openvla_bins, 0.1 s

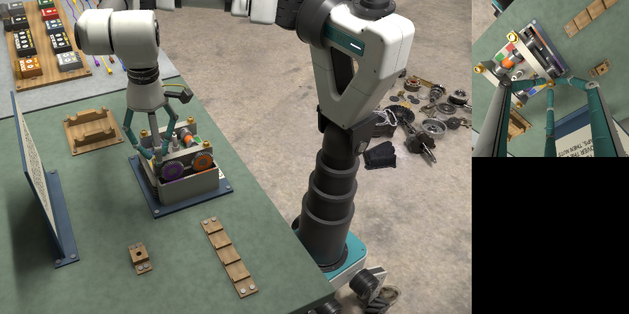R -175 -2 959, 0 74 67, -66 50 -56, 22, tips 0 -17 199, 15 9 199, -15 9 199. Camera 777, 0 -74 -68

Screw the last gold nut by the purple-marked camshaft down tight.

128 128 128 128 128 128 26 128 130 128 126 126 128 130 127 128
